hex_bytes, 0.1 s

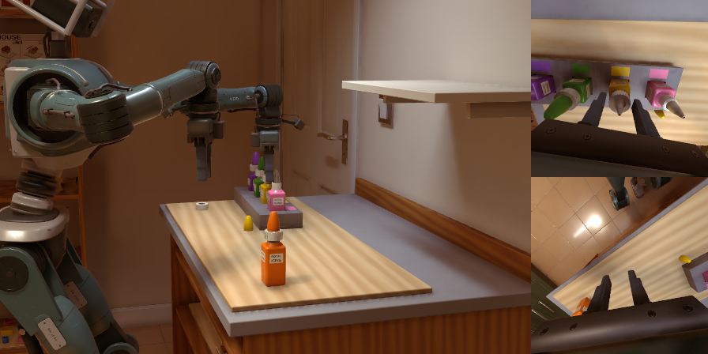R -131 270 1513, 0 100 1, 12 -1 99, 31. L 10 336 1857, 1 100 0, 5 -1 -100, 46. Base. Camera 1320, 0 18 98, 100 0 0

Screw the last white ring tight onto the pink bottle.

800800800800800800B837DC7F274D8008008008C4800800800
